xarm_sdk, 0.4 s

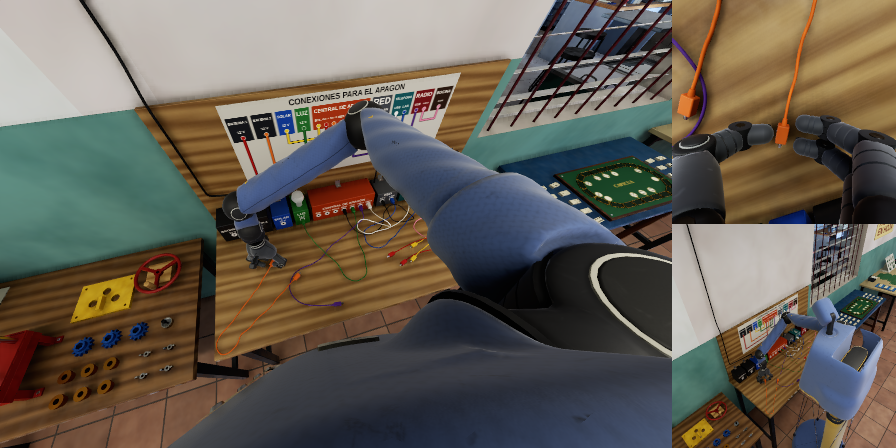R 609 90 21, 2 -1 -100, 56 83 0, 24, tips 0 -24 158, 15 23 160, -15 22 160. Base. Head -20 54. Camera 127 -28 884, 55 -20 -81, -34 -94 0
arm.set_servo_cartesian([609.0, 90.3, 20.5, -179.8, 1.2, 146.1])
arm.set_gripper_position(134)
arm.move_thumb(0.0, -23.9, 158.3)
arm.move_index(15.2, 22.6, 159.8)
arm.move_middle(-15.2, 22.5, 159.7)
base.move(0.0, 0.0, 0.0)
head.move(-20.0, 54.1)

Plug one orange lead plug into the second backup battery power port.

arm.set_servo_cartesian([609.2, 90.4, -1.1, -179.9, 1.2, 146.0])
arm.set_gripper_position(137)
arm.move_thumb(0.0, -24.2, 158.1)
arm.move_index(15.2, 22.7, 159.7)
arm.move_middle(-15.2, 22.6, 159.7)
base.move(0.1, 0.0, 0.0)
